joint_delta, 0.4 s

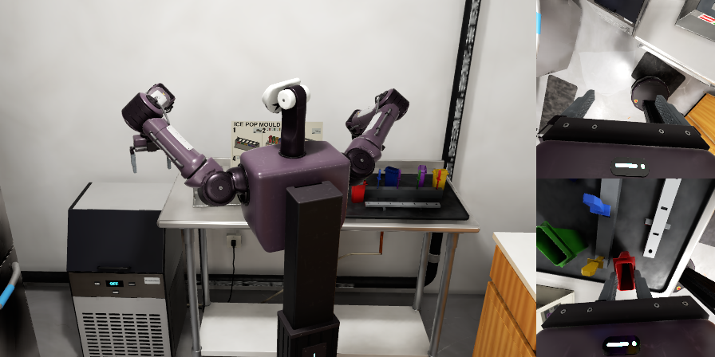R joints -47 133 10 82 -50 34 30, 452 -490 108, 0 0 -100, -100 8 0, 29. L joints -30 143 27 91 -75 44 122, 454 356 294, 1 2 -100, -1 -100 -2, 110. Torso joints 809. Base. Camera -1328 569 1067, 85 -31 -42, -34 -94 0

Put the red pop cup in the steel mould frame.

R556518477505475535436471 L501499499501500499499500 B500500500
